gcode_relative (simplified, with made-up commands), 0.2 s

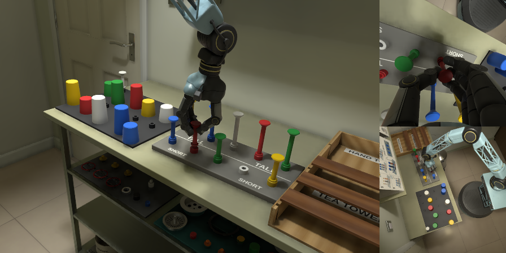R 648 -362 111, -5 12 -99, -42 90 13, 9, tips 0 -13 174, 30 9 176, 0 19 178, -30 9 176. Camera -3 -940 540, 65 61 -44, 70 -71 6

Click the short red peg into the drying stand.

G91 G1 X0.1 Y-1.2 Z-4.2 A0.6 B0.4 C0.0 S0.0
M100 (middle) 0.0 -1.3 -1.0
